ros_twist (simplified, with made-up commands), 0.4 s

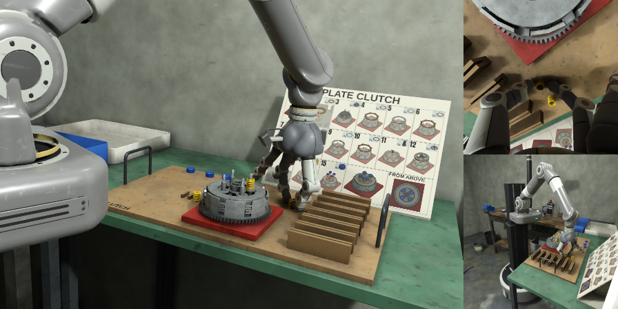R 642 8 39, 0 0 -100, 29 96 0, 27, tips 0 -26 176, 30 125 157, 0 25 178, -30 125 157. Camera -69 -545 360, 66 71 -25, 74 -66 7

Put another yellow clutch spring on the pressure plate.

twist: {linear: {x: 0.000, y: 0.000, z: 0.000}, angular: {x: 0.00, y: 0.00, z: 0.00}}
gripper: {position: 0.017}
thumb: {thumb_x: 0.000, thumb_y: 0.015, thumb_z: -0.002}
index: {index_x: 0.000, index_y: 0.000, index_z: 0.000}
middle: {middle_x: 0.000, middle_y: -0.013, middle_z: 0.000}
ring: {ring_x: 0.000, ring_y: 0.000, ring_z: 0.000}
